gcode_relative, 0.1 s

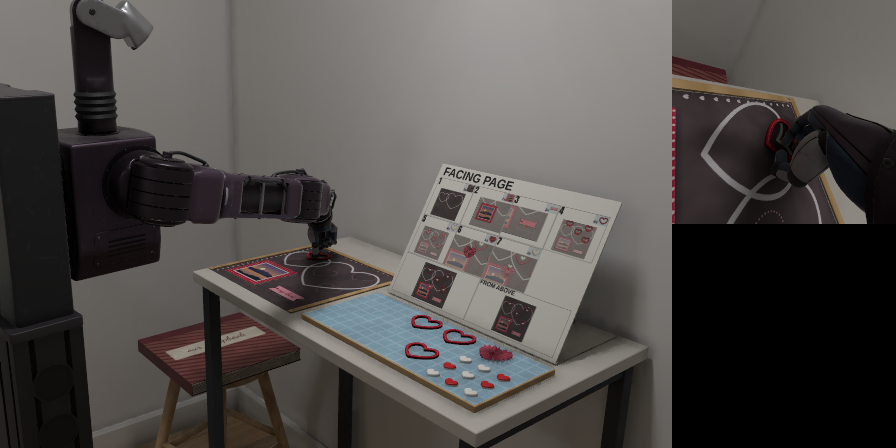R 636 109 8, 0 -1 -100, 79 61 0, 1, tips 14 29 91, 15 51 92, 5 36 62, -8 34 55, -18 33 50. Base. Camera -481 -1122 564, 67 69 -27, 72 -69 1

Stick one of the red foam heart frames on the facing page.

G91 G1 X0.0 Y-0.4 Z-0.9 A0.0 B0.0 C0.0 S0.0
M100 (thumb) 0.0 1.1 0.0
M100 (index) 0.0 -3.5 -0.1
